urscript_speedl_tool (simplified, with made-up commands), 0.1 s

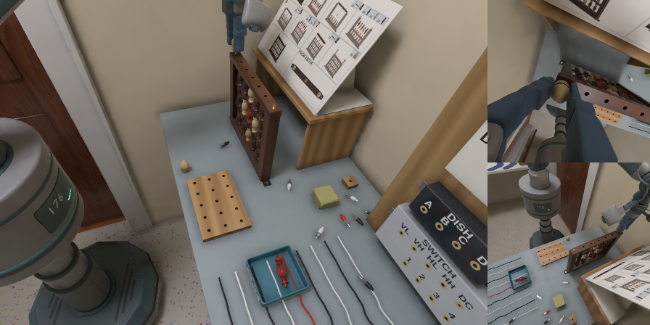R -4 387 820, -1 100 -1, 43 0 -90, 26. Camera 690, 3 74 67, 100 -4 0

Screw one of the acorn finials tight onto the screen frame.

speedl(in_tool([-0.001, 0.001, 0.032, 0.00, 0.00, 0.00]), a=5)
rq_move(255)
